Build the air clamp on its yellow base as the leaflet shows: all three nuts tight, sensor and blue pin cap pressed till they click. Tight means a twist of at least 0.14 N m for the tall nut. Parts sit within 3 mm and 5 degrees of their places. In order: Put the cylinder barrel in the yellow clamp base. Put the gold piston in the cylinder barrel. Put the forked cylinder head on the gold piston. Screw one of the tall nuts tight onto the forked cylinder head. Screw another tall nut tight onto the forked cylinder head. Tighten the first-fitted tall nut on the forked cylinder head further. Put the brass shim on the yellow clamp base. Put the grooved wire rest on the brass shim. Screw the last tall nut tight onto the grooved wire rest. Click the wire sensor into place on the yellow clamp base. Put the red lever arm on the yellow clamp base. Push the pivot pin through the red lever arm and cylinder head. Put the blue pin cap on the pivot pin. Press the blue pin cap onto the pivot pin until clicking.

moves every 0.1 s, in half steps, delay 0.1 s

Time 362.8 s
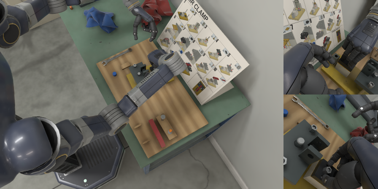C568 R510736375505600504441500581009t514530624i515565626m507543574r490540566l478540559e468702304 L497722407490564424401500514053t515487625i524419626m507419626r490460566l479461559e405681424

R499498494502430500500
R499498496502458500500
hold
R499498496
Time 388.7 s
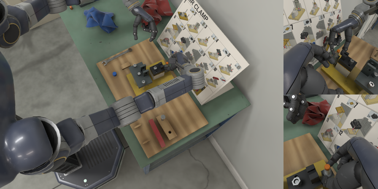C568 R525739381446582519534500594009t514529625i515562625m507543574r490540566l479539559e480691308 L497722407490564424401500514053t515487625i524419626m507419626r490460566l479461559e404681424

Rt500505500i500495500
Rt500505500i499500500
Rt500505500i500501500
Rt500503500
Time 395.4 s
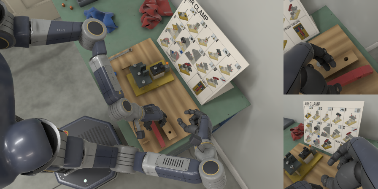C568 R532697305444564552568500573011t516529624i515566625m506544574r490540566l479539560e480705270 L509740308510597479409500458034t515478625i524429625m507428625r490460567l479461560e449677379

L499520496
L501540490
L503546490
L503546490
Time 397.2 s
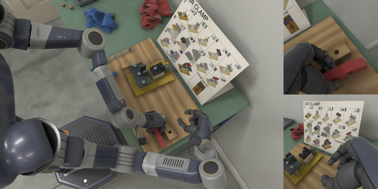C568 R532697305444564552568500573011t516529624i515566625m506544574r490540566l479539560e480705270 L510753305510597479409500458017t515470625i524437626m507437626r490460567l479461560e448682373

Lt501482494i498509497m499507496r500500497l500499498
Lt503472489i498514495m499511494l501500497
Lt503471488i498515494m499513493r500500497l501499497
Li498516494r500500497l501499497
Lm499514494r500500497
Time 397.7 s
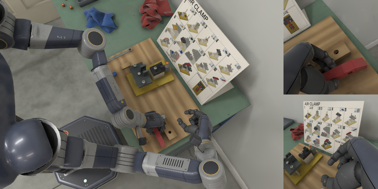C568 R532697305444564552568500573011t516529624i515566625m506544574r490540566l479539560e480705270 L510753305510597479409500458014t515467624i524438626m506438625r490460564l479461557e447683373

Lm500513494r500500497l500500498
Lr500500497l500500498
L498494502
L498480502r500499497l500499498
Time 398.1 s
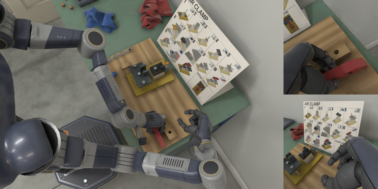C568 R532697305444564552568500573011t516529624i515566625m506544574r490540566l479539560e480705270 L510753305510597479409500458014t515467624i524438625m506438625r490460560l479460554e447683373

L497460504
L498434514500506500500e508472531
L497414526500514500500r500499499l500499498e507462551
L495410542498522500500e499458572
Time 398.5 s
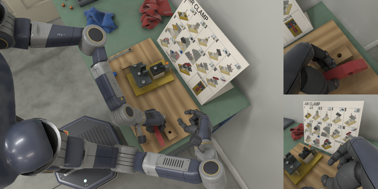C568 R532697305444564553568500573011t516529624i515566625m506544574r490540566l479539560e480705270 L510746306509597479409500459014t515467624i525439625m507438625r490459557l479459552e448680376

L495418554498532500500e487460587
L496430562498540502500t504472488r499499499e474462593
L493440566498544502500e466462590
L493450568496548501500e461458586
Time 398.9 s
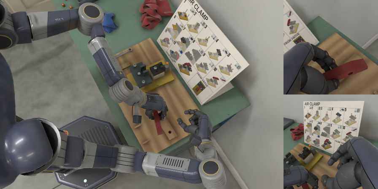C568 R532697305444564552568500573011t516529624i515566625m506544574r490540566l479539560e480705270 L509729317504597477402499481014t515467624i525439625m507438625r490458557l478458551e446671394

L493460570496550501500e455460579
L495464572496550501500
L494470574498550502500
L494474574498550502500
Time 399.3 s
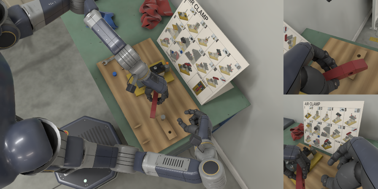C568 R532697305444564552568500573011t516529624i515566625m506544574r490540566l479539560e480705270 L508720332493597476402498519014t515467624i525439625m507438625r490458556l478458551e437663412

L497478572496552501500
L495484572496554501500
L493488572496554501500
L493492572496554501500e505512491
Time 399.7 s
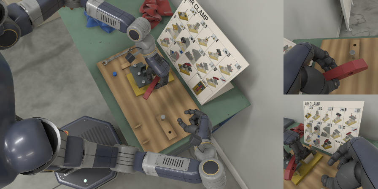C568 R532697305444564552568500573011t516529624i515566625m506544574r490540566l479539560e480705270 L507716349483596479416497555014t515467624i525439625m507438625r490458556l478458551e430664418

L493498572496552499500e520500484
L493504570498550500500
L494508564498544500500
L494512548498532502500
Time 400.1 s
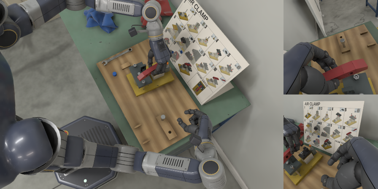C568 R532697305444564552568500573011t516529624i515566625m506544574r490540566l479539560e480705270 L506716365475596485444498583014t515467624i525439625m507438625r490458556l478458551e432666415

L494514531500518502500
L494508513500508500500
L496500503
hold
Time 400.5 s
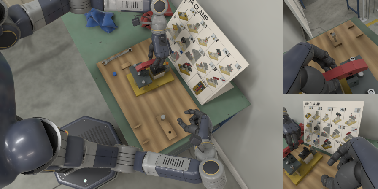C568 R532697305444564552568500573011t516529624i515566625m506544574r490540566l479539560e480705270 L506719373472595487458500591014t515467624i525439625m507438625r490458556l478458551e436666411

Lt505472488r500499500
hold
L498500502502498500500
L498506502502496502500
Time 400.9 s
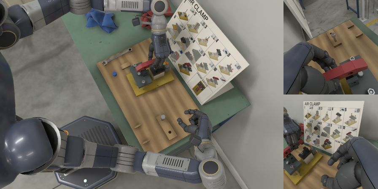C568 R532697305444564552568500573011t516529624i515566625m506544574r490540566l479539560e480705270 L506719373472595488458499591014t515467624i525439625m507438625r490457556l478458551e436666411

L498508502
L498508502500496502500
L496510501
L496512499
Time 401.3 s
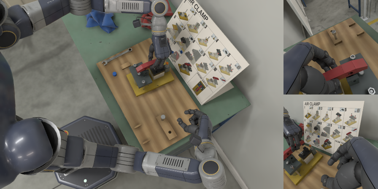C568 R532697305444564552568500573011t516529624i515566625m506544574r490540566l479539560e480705270 L506722373471595487455498589014t515467624i525439625m507438625r490457556l478458551e436667411

L496512499
L498510500
L498506500
hold
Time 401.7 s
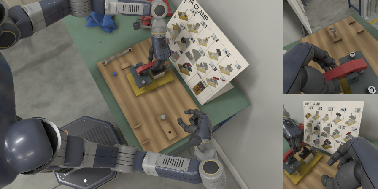C568 R532697305444564552568500573011t516529624i515566625m506544574r490540566l479539560e480705270 L506725373471595487455498589014t515467624i525439625m507438625r490457556l478458551e436668410

hold
hold
hold
hold
hold
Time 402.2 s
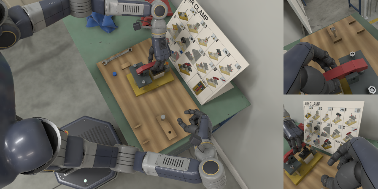C568 R532697305444564552568500573011t516529624i515566625m506544574r490540566l479539560e480705270 L506726373471595487455498589014t515467624i525439625m507438625r490457556l478458551e436669410

hold
hold
L496502499500502500500
L496508499
L496510499
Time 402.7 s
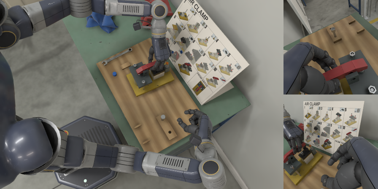C568 R532697305444564552568500573011t516529624i515566625m506544574r490540566l479539560e480705270 L506726373471595488456498590014t515467624i525439625m507438625r490457556l478458551e436669410

L496508499
hold
Lt505472489i496516494
hold
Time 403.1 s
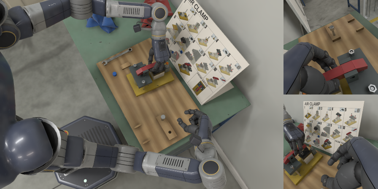C568 R532697305444564552568500573011t516529624i515566625m506544574r490540566l479539560e480705270 L506729373470595488456498590014t515467624i525439625m507438625r490457556l478458551e436670409

hold
L496498499t503485495i499508497m500507497
Lt500499500i501500500m501500500
Lt500501500i501498500m500498500
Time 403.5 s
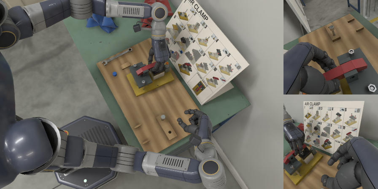C568 R532697305444564552568500573011t516529624i515566625m506544574r490540566l479539560e480705270 L506729373470595488456498590015t515468624i523438625m507438625r490457556l478458551e436670409

Lt500502500i501497500m500497500
L496498499500502500500t500503500i500496500m499496500
Lt500507499i500494500m500494500r500501502l500501501
Lt500506499m500496500r500500504l501502505
